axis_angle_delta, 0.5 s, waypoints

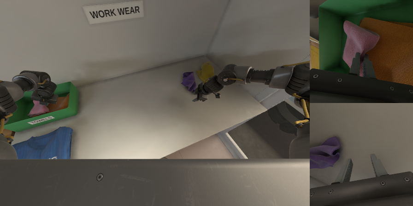R 581 -292 66, 29 17 -94, -95 20 -26, 47. L 517 760 73, -2 68 -73, 17 -72 -67, 8. Base. Head 0 56. Camera 121 0 668, 56 0 -83, 0 -100 0

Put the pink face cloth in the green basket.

right position: 0.0 0.0 0.0
left position: 0.3 -1.0 -0.8; rotation: 0.90 0.43 0.09 0.4; gripper: 0.5
base: 0.0 0.0 0.0
